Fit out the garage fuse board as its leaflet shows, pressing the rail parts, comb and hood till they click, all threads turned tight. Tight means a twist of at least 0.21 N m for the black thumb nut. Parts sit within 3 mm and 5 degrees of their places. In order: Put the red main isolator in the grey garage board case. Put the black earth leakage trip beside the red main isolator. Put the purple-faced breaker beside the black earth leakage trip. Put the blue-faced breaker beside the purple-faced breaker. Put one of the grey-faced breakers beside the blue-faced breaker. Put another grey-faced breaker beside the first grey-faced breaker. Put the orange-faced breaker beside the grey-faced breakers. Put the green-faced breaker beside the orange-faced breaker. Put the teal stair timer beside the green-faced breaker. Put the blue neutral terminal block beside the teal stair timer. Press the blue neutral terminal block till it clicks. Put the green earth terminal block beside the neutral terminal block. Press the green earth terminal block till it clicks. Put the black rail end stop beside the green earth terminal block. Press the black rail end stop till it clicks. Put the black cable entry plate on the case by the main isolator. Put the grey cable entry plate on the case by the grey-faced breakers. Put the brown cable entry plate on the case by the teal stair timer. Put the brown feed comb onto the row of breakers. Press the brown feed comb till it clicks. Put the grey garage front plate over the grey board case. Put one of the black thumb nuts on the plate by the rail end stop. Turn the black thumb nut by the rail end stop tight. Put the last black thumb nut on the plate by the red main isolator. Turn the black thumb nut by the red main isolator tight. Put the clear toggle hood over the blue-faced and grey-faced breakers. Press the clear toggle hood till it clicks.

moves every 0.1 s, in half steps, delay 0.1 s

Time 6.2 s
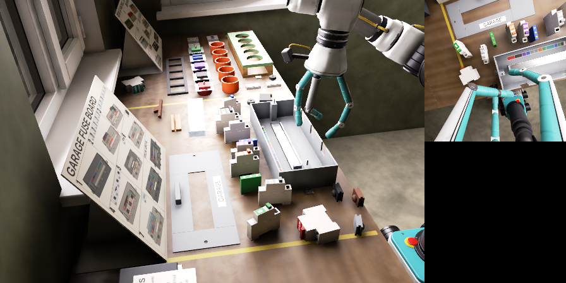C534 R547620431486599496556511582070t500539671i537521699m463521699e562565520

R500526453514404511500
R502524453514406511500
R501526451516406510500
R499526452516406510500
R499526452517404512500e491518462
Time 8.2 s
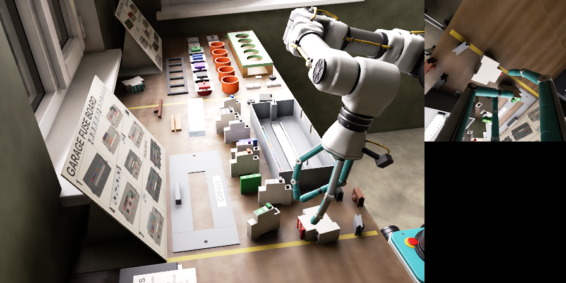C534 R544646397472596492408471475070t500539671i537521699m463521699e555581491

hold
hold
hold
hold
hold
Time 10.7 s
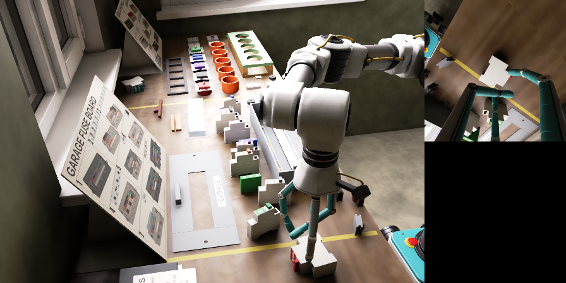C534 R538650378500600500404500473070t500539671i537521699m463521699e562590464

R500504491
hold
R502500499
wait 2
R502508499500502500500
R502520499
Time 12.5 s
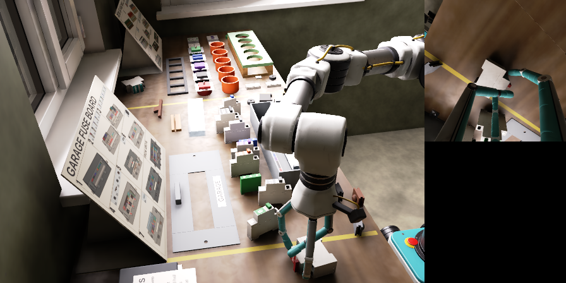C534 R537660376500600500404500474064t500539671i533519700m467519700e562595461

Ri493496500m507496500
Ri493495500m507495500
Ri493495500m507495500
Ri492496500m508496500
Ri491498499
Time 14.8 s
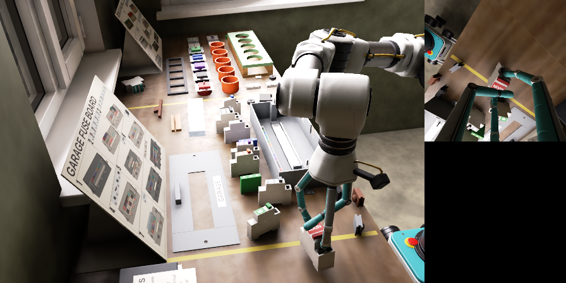C534 R544643378500600500404500474053t500539671i527513701m473513701e563586464

R504476503500504500500
R503450507497510499500
R503420521497532499500
R503406534497558499500
R503416547497578499500
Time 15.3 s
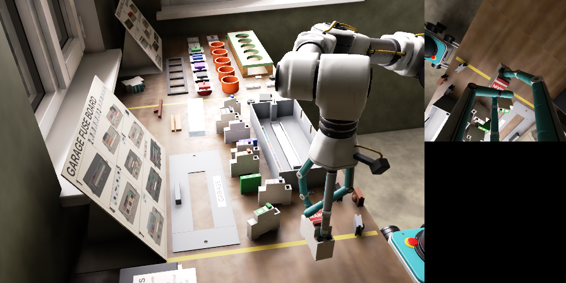C534 R544634380500600499401500485053t500539671i527513701m473513701e563583465

R505436553497590499500
R504458558496594497500e484476563
R504472558498596496500e486478564
R504480558497596495500
R505486557497596495500
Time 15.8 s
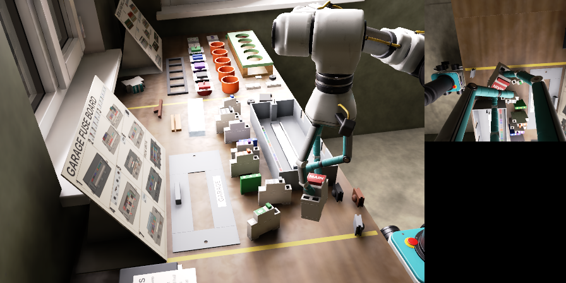C534 R545623393500600496419503558053t500539671i527513701m473513701e560574481

R505492556497596495500
R505494556497598495500
R505496556498598492500
R505498556498596492500
R505498556498596492500
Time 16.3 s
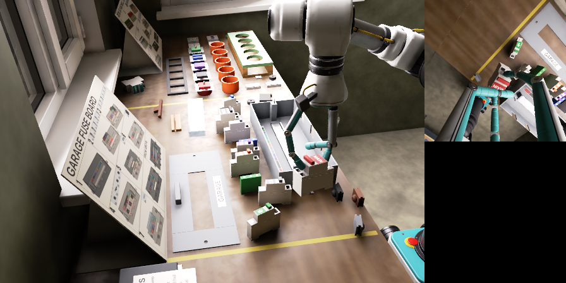C534 R545622404501600493473507596053t500539671i527513701m473513701e558572493

R505498556498596492500
R506496555498596492500
R505496556497596490500e503492567
R504498554499596489500e509486565
R505498556499596489500e511486564
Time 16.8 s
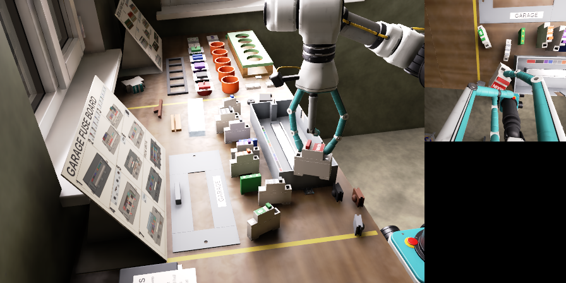C534 R545622417501599490546508588053t500539671i527513701m473513701e558571508

R504498554499596489500
R505496556498596487500
R505498556498596487500
R505498556498596487500
R505496553498596487500
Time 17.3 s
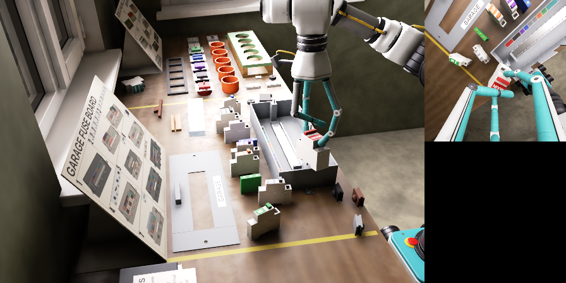C534 R545622430502599487594503534053t500539671i527513701m473513701e561568523

R505496553499596485500
R504498554498596483500e525490561
R504498554498594483500
R505500556499594485500
R506504555501594484500
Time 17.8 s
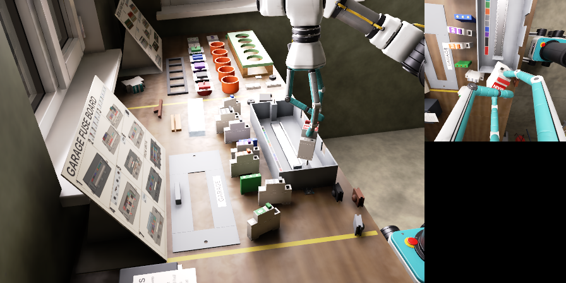C534 R546622442503599484592491461053t500539671i527513701m473513701e566565537

R504512554500596482500
R505520551500596482500
R506534548498594483500
R506550544498588483500e526512554
R504562531499572485500e516518543
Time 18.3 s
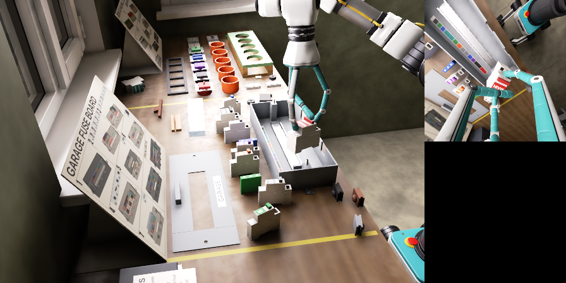C534 R546628454503598481541482410053t500539671i527513701m473513701e572565550

R504566518499550489500
R503556505499528494500
R504540498501514497500
R503522496
R503512496
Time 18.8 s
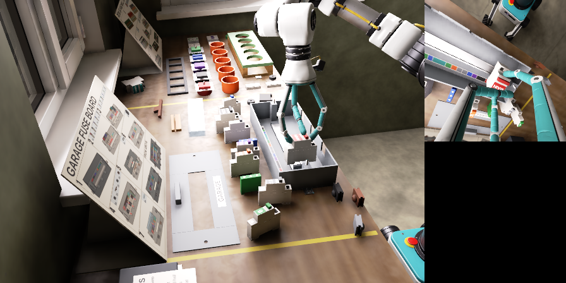C534 R547641457503598480510480402053t500539671i527513701m473513701e573569556

hold
hold
hold
R500504491504500503500
R499514485506500504500
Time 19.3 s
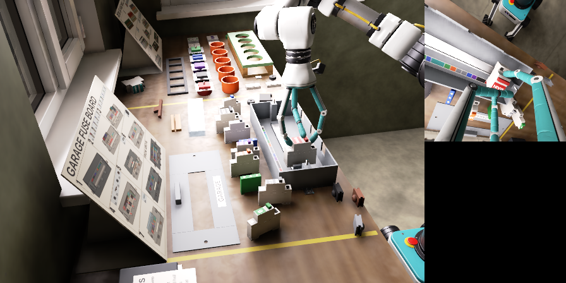C534 R547642457503598481510481402053t500539671i527513701m473513701e573569555

R500520482506500504500
R501522488
R502522495
R504522498
R504524498
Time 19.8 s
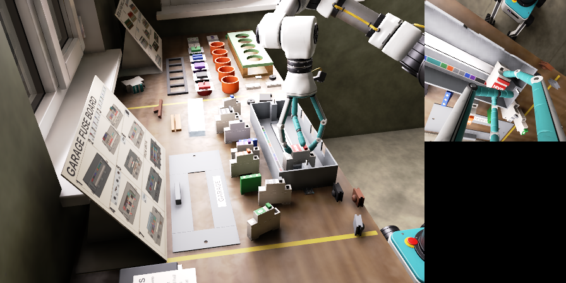C534 R546647455501599483510483402053t500539671i527513701m473513701e571569552

R502528499
R502534499
R502538499
R502540499i495499500m506499500
R500534500i495500501
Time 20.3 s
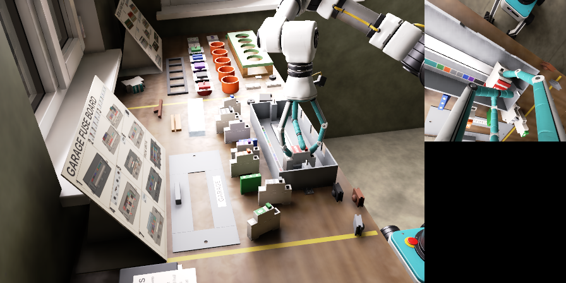C534 R547649455501598482510482402053t500539671i527513699m473513699e570571553

R500520500
R500506500
R502498499
R504492498
R504492498
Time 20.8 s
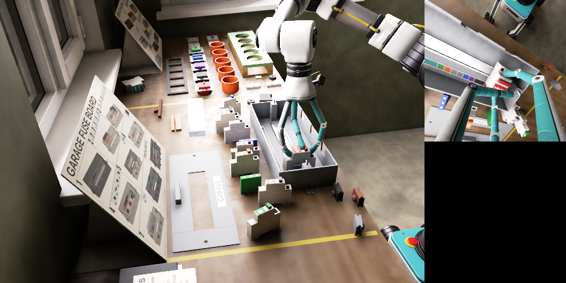C534 R546649455502598483510483402053t500539671i528513701m474513700e570571552

R504492498
hold
hold
Ri495499499
Ri495499500m505499500
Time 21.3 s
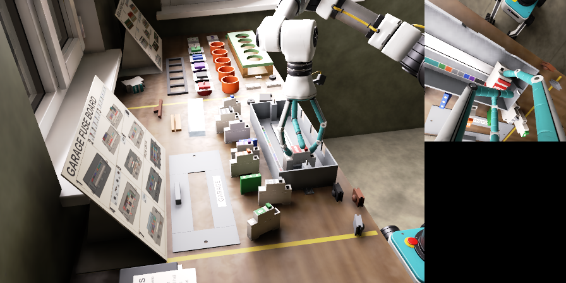C534 R546648455502599484510483402053t500539671i528513701m473513701e570570552

hold
Ri508505500m492505500
Rm493504500
Rm493504499
R502500499i505504499m494504499
Ri502503499
Rm498503499
